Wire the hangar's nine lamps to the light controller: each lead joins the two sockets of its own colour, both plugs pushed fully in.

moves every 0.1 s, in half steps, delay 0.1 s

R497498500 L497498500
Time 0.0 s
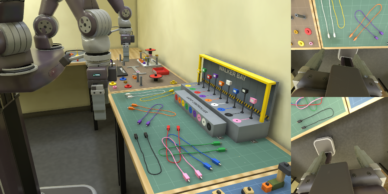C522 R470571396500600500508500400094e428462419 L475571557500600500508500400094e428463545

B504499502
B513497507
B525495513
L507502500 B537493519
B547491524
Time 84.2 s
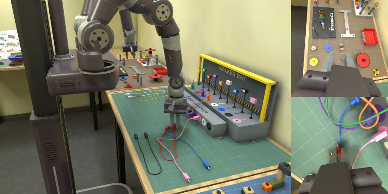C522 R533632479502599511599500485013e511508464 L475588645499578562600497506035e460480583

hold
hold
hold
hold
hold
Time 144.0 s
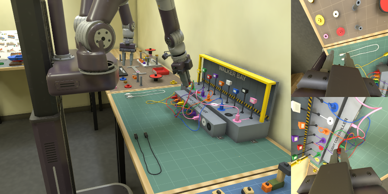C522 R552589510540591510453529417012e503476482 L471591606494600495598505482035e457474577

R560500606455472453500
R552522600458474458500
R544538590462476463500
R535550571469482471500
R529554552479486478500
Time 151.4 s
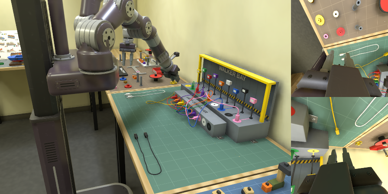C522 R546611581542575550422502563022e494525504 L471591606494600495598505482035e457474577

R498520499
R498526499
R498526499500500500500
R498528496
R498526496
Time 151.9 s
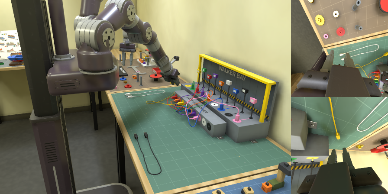C522 R546618582542576550422502563022e494532504 L471591606494600495598505482035e457474577

R500526497
R498526499
R497528498
R498526499
R500526497
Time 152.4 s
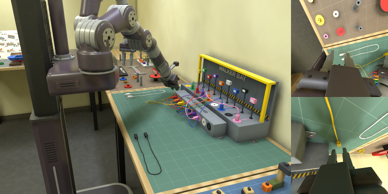C522 R546627581542576550422502563022e494540504 L471591606494600495598505482035e457474577

R500524497
R500520497
R500512497
hold
R497498498
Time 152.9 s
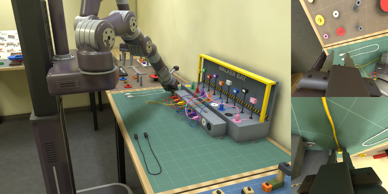C522 R546631581542576550422502563022e494545504 L471591606494600495598505482035e457474577

R497498498500500500478
hold
hold
hold
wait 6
R498488496
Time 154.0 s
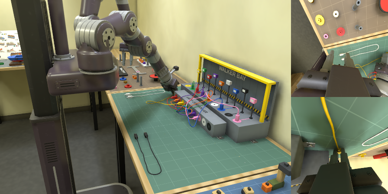C522 R546631582542576550422502563012e494545505 L471591606494600495598505482035e457474577

R498476496
R497466498
R497464498
R498456496
R500446497
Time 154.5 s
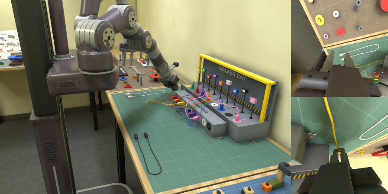C522 R546623581542575550422502563012e494537504 L471591606494600495598505482035e457474577

R500440497
R498440496498498499500
R497444490484488491500
R499448484471476482500
R499452477460464477500
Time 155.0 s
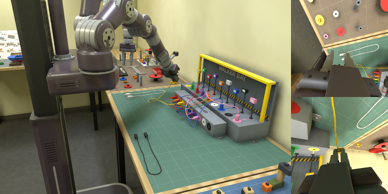C522 R546608580543578546417513555012e494520506 L471591606494600495598505482035e457474577

R499454470454458472500
R500458466451454473500
R499464463449452471500
R499470463451452473500
R499474463451452473500
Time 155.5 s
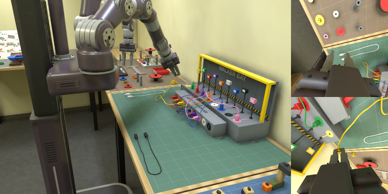C522 R547598572547583530413549503012e494504508 L471591606494600495598505482035e457474577

R501478464450452474500
R504480466451452475500
R506484467451452475500
R506488470451452475500
R508494474451452475500
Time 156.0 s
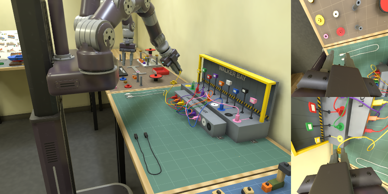C522 R548593563556581516439554442012e492499508 L471591606494600495598505482035e457474577

R511496478451452475500
R513502482451454475500
R515508489452454478500
R523518499450454477500
R529524508450456477500
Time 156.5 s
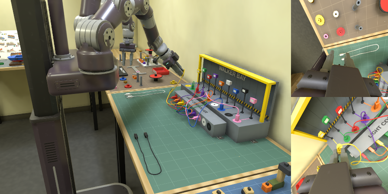C522 R553595560568573508483526405012e491504511 L471591605494600495598505482035e457474577

R532534518455462480500
R530538524464468485500
R525532523478480489500
R517522517492492494500
R509512509
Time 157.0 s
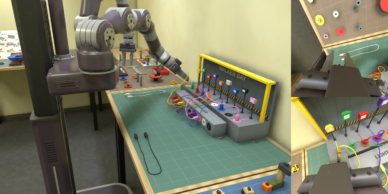C522 R560604566574567505508498400012e493521515 L471591606494600495598505482035e457474577

hold
hold
hold
hold
R500506497500498500500
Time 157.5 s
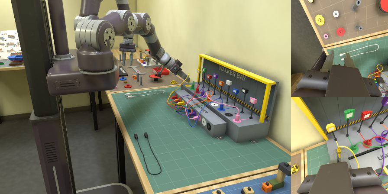C522 R561605566575566505508498400012e493522515 L471591606494600495598505482035e457474577

R498512496
R498514496
R500512497
R500512497
R498510499
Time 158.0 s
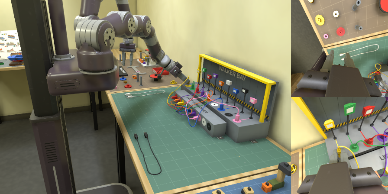C522 R561609566574567506509498400012e493526515 L471591606494600495598505482035e457474577

R497506498
hold
hold
R498508496
R498514496
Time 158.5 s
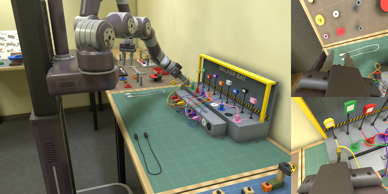C522 R561610566575566506509498400012e493527515 L471591605494600495598505482035e457474577

R498518496
R498522496
R498522496
hold
R498514496
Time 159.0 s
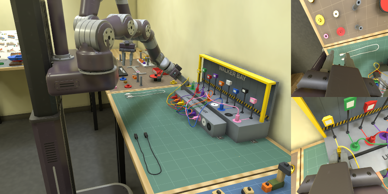C522 R561611566576565506509499400012e493529515 L471591605494600495598505482035e457474577

hold
hold
R497506498
R497498498499500504512
R497496498
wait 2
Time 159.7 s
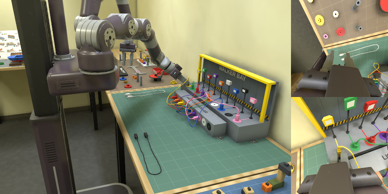C522 R561611566575566505509498400012e493528515 L471591606494600495598505482035e457474577

hold
hold
R495494497
R483480496
R468464497502498501500
